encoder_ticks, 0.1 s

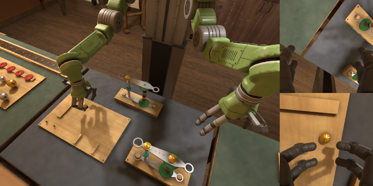R joints -2 -21 69 42 145 110 -40, 476 -180 901, 0 0 -100, -99 -11 0, 36, tips 18 -26 131, 18 26 131, -18 26 131, -18 -26 130. L joints 30 -20 81 57 105 165 -159, 422 394 1081, 0 0 -100, 59 -81 0, 126, tips 18 74 147, 18 -74 147, -18 -74 147, -18 74 147. Torso joints 843. Base. Camera 768 258 1540, -57 -28 -77, -45 89 1
2021,1809,2839,2527,3693,3302,1597,36,18,-26,131,18,26,131,-18,26,131,-18,-26,130,2390,1819,2969,2702,3241,3925,238,126,18,74,147,18,-74,147,-18,-74,147,-18,74,147,843,0,0,2048

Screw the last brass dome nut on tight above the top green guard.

2025,1818,2823,2520,3701,3283,1573,35,18,-26,131,18,26,131,-18,26,131,-18,-26,130,2390,1819,2969,2702,3241,3925,238,126,18,74,147,18,-74,147,-18,-74,147,-18,74,147,843,0,0,2048
